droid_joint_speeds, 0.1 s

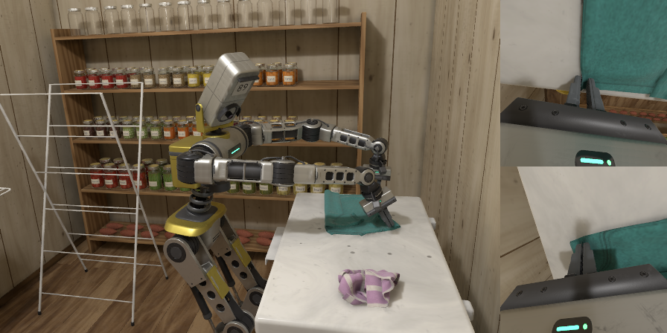R joints 87 -11 -106 28 -86 52 -74, 662 62 871, 44 21 -87, -78 -38 -49, 2. L joints 92 32 -112 41 -72 82 -78, 582 349 864, -6 0 -100, -99 -10 6, 12. Torso joints 367. Base. Camera 724 -1401 1535, -35 89 -30, 93 36 -4

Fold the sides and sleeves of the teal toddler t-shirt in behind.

[0.01, 0.01, 0.00, 0.02, 0.00, 0.00, 0.02, 1.00, 0.02, 0.04, 0.00, 0.08, -0.01, -0.01, 0.03, 0.93, 0.000, 0.000, 0.000, 0.00]
